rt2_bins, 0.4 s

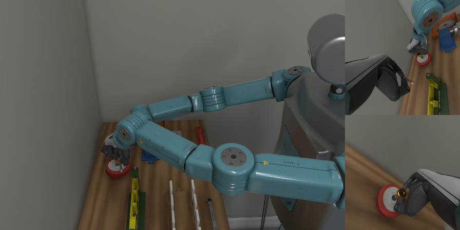R 705 -213 942, 1 0 -100, 99 -14 1, 12, tips 17 28 107, 18 65 107, 7 45 63. L 657 -34 1076, 0 0 -100, -73 69 0, 2, tips 18 -34 106, 18 -58 107, 7 -45 63. Base. Camera 489 728 1745, 0 -84 -54, -100 0 0

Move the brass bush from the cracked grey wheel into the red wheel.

0 128 128 122 138 130 129 255 128 128 128 128 128 128 128 128 128 128 128 128 128 128 128 255 128 128 128 128 128 128 128 128 128 128 128 128
